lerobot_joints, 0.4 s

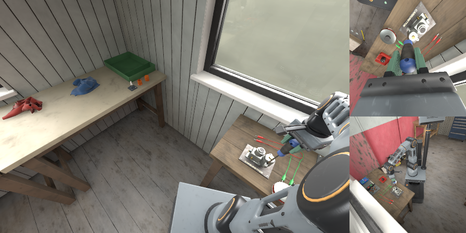R joints 35 -5 118 0 68 33, 333 -188 1048, 0 0 -100, 92 39 0, 31. Torso joints 451. Base. Head 12 49. Camera 16 183 1476, 64 14 -75, 21 -98 0
{"j1.pos": 34.6, "j2.pos": -5.4, "j3.pos": 117.7, "j4.pos": -0.1, "j5.pos": 67.9, "j6.pos": 32.5, "grip.pos": 33, "t1.pos": 451.0, "forward.pos": 0.0, "left.pos": 0.0, "turn_left.pos": 0.0, "pan.pos": 11.9, "tilt.pos": 49.0}

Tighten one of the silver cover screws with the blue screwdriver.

{"j1.pos": 35.3, "j2.pos": -5.5, "j3.pos": 117.8, "j4.pos": -0.1, "j5.pos": 67.7, "j6.pos": -23.8, "grip.pos": 23, "t1.pos": 451.0, "forward.pos": 0.1, "left.pos": 0.0, "turn_left.pos": 0.0, "pan.pos": 11.9, "tilt.pos": 49.0}
